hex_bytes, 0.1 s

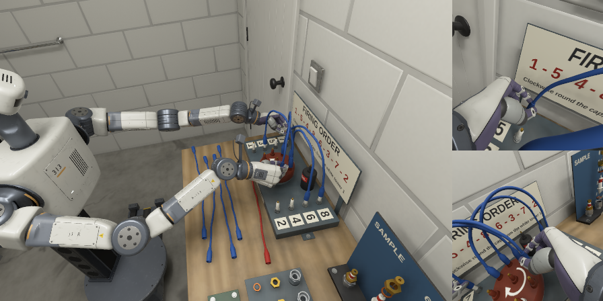R 134 616 583, 56 49 67, 78 -3 -62, 1, tips 19 36 124, 17 60 126, 7 45 62, -10 43 56, -22 42 51. L 194 650 810, 61 60 -52, -67 4 -74, 2, tips 20 -34 124, 20 -58 126, 7 -45 63, -10 -44 56, -22 -42 50. Base. Camera 1580, -7 67 74, 100 10 0

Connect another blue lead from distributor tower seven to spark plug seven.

7F280180C7A57F1833FFF80C8297DF80D7D97D980080080080080080080080080082B8427818448197F5FFF8087D67DE80682C7D9800800800800800800800800800800800800
